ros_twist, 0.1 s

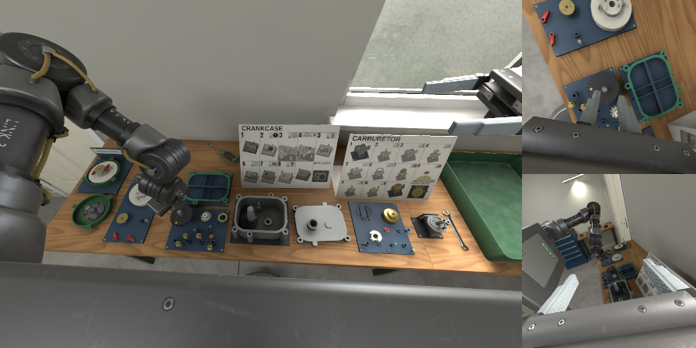R 411 -291 549, 10 97 -24, 99 -13 -8, 110. L 383 310 160, 20 27 -94, 83 -56 1, 29. Base. Head 3 56. Camera 121 3 750, 56 3 -83, 5 -100 0

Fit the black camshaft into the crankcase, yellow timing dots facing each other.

right_twist: {linear: {x: 0.000, y: 0.000, z: 0.000}, angular: {x: 0.00, y: 0.00, z: 0.00}}
right_gripper: {position: 0.110}
left_twist: {linear: {x: -0.003, y: 0.021, z: -0.144}, angular: {x: -0.09, y: 0.00, z: 0.12}}
left_gripper: {position: 0.029}
cmd_vel: {linear: {x: 0.000, y: 0.000}, angular: {z: 0.00}}
head: {pan: 0.00, tilt: 0.00}
